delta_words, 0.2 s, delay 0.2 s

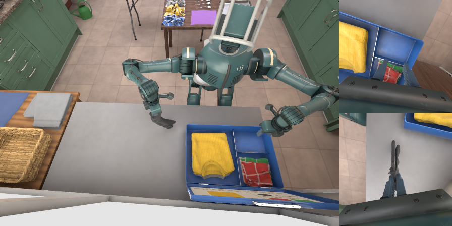R -107 709 374, -1 100 1, 36 1 -93, 6. L 446 760 263, -1 100 0, 100 1 3, 41. Base. Camera 1725, -4 89 46, 100 5 0

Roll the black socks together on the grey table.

R left 19 up 17 away 12 ccw 14 close 1 L right 0 B500500500
